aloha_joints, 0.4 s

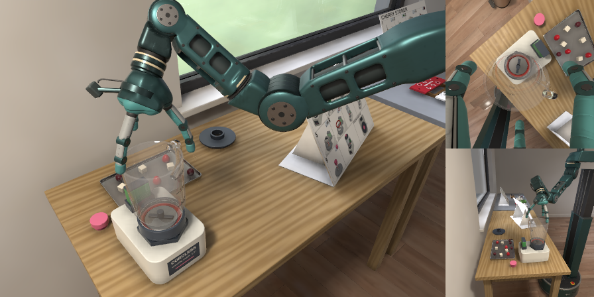R joints -38 51 79 42 -108 125, 465 396 330, 5 7 -100, 39 -92 -4, 148, tips 0 -84 153, 73 42 152, -73 42 152. Torso joints 825. Base. Camera -83 641 742, 63 -50 -59, -63 -77 -2
[-0.665, 0.895, 1.385, 0.733, -1.879, 2.186, 1.00, 0.000, -0.084, 0.153, 0.073, 0.042, 0.152, -0.073, 0.042, 0.152, 0.825, 0.000, 0.000, 0.000]

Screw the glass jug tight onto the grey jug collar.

[-0.676, 0.831, 1.337, 0.729, -1.822, 2.108, 0.84, 0.000, -0.072, 0.153, 0.060, 0.034, 0.153, -0.060, 0.035, 0.153, 0.825, 0.000, 0.000, 0.000]
